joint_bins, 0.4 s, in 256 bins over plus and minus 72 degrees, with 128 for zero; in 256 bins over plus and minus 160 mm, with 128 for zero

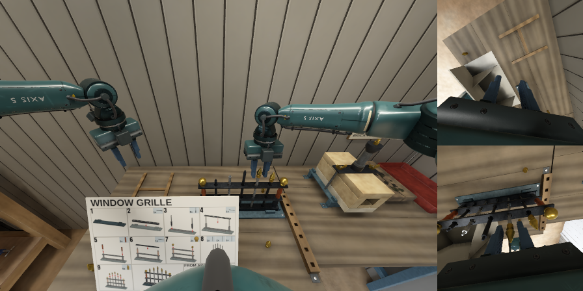R joints 101 32 -108 92 -72 84 51, 460 -142 237, -17 0 -99, 8 -100 -1, 30. L joints 123 51 -125 98 -71 80 91, 471 286 300, 0 0 -100, 78 -63 0, 38. Torso joints 497. Base. Camera 116 0 619, 80 0 -60, 0 -100 0

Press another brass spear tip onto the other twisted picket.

136 128 129 127 135 134 127 69 128 128 128 128 128 128 128 88 127 128 128 128
